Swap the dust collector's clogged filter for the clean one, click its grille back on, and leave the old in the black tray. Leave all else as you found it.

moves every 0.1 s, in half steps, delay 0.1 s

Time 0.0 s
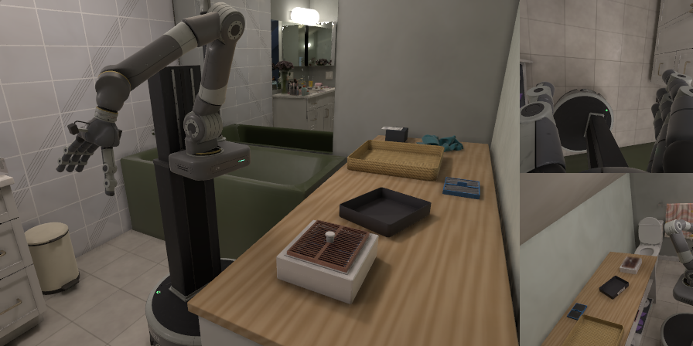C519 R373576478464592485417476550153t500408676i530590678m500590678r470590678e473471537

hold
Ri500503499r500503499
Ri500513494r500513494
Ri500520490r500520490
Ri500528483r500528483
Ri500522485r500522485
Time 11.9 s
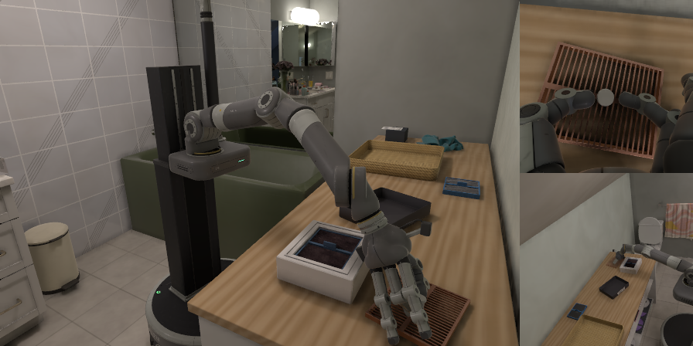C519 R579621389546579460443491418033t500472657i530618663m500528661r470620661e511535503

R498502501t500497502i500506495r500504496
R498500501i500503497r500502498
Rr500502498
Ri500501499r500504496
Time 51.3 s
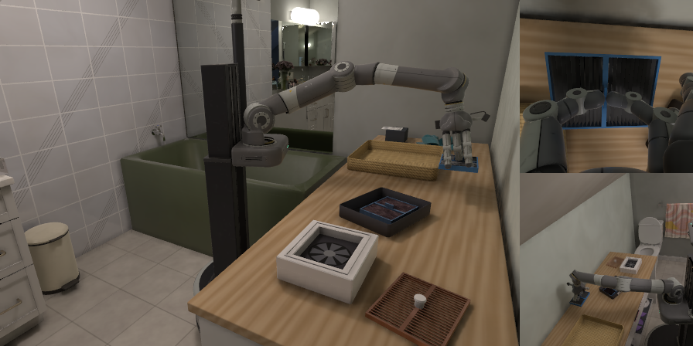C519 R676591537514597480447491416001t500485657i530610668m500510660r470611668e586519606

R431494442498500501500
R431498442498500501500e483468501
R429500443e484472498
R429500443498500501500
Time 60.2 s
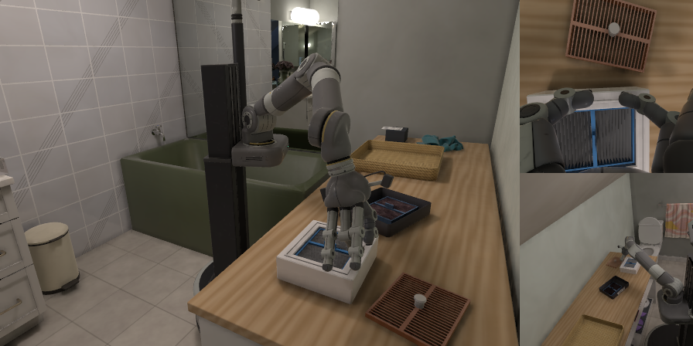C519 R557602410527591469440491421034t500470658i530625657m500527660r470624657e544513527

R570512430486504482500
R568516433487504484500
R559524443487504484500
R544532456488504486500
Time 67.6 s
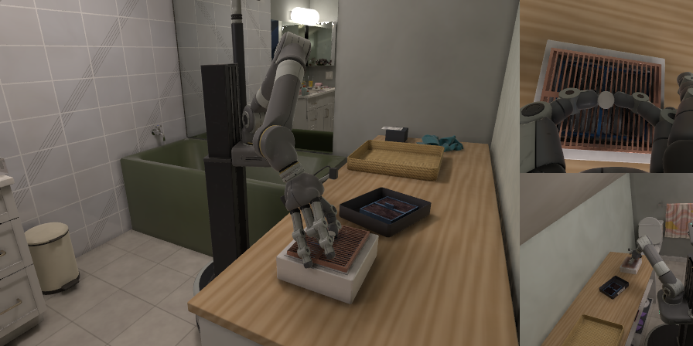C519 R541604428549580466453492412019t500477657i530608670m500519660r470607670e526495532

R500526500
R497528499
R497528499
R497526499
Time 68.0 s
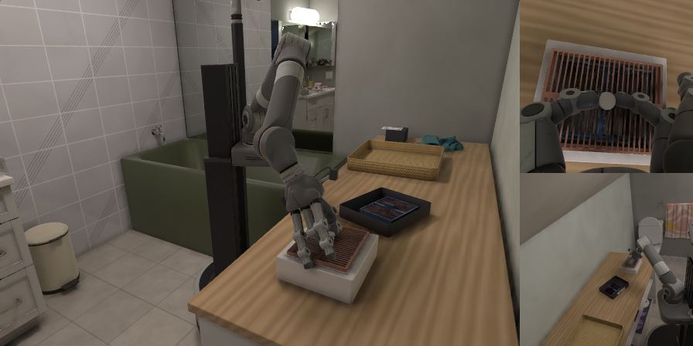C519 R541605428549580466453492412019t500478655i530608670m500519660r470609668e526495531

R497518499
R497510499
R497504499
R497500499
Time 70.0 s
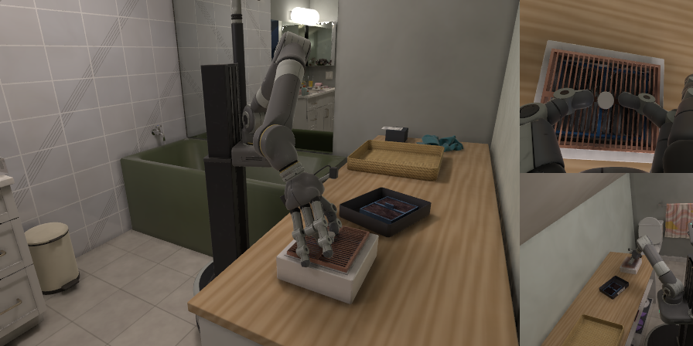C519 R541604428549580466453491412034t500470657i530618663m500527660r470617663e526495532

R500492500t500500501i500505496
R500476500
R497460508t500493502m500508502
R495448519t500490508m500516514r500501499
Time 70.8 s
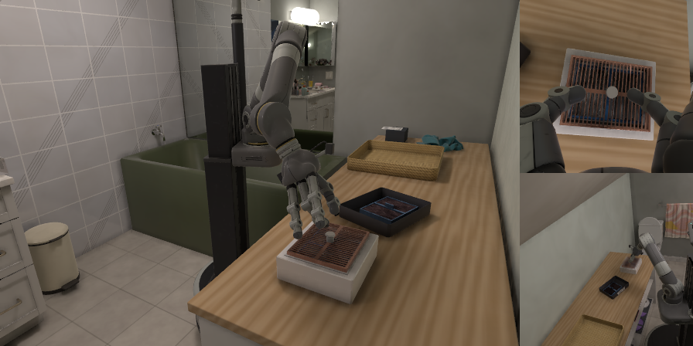C519 R539589435549580465453491412064t500455671i530625657m500542674r470624657e523484543

R484440565
R485448558t500501498
R488458544
R491472530t500501499
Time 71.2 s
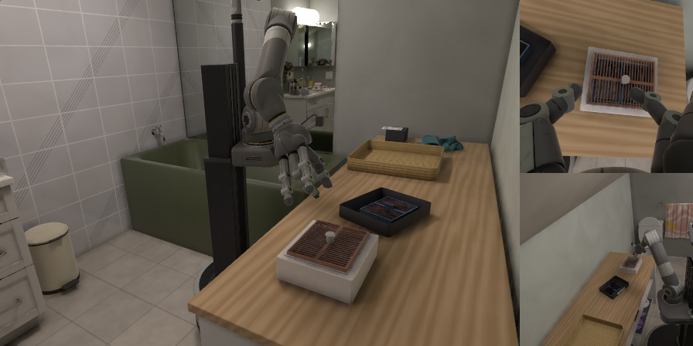C519 R535575451549580465452491413071t500451675i530625657m500545677r470625657e516471561

R495484519
hold
hold
hold
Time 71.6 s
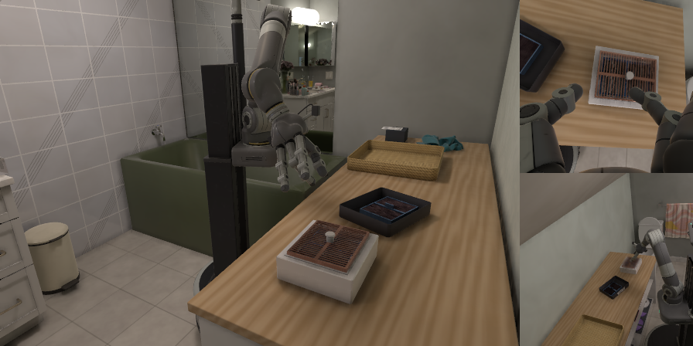C519 R534572454549580466453491412070t500452674i530625657m500545677r470625657e515470564

hold
hold
hold
hold
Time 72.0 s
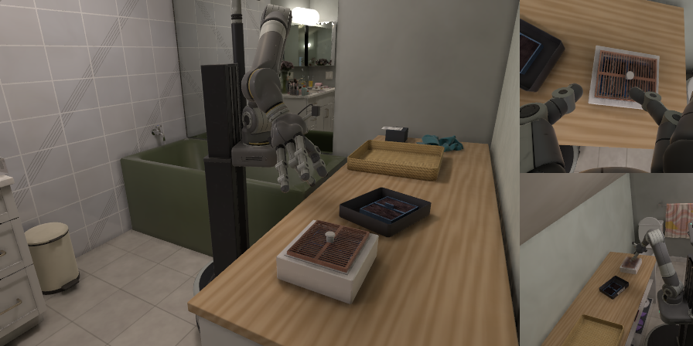C519 R534572454549580466453491412071t500452674i530625657m500545677r470625657e515470564

hold
hold
hold
hold
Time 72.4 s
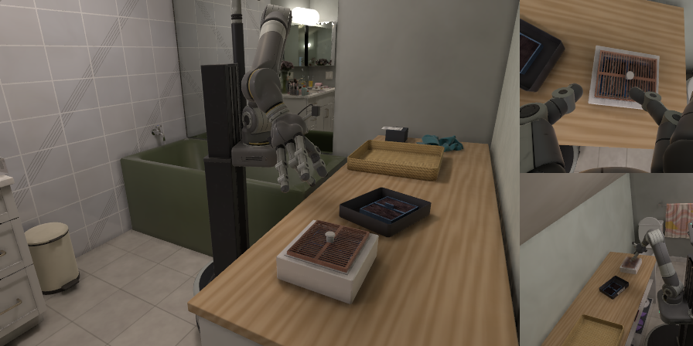C519 R534572454549580466453491412071t500452674i530625657m500545677r470625657e515470564

done
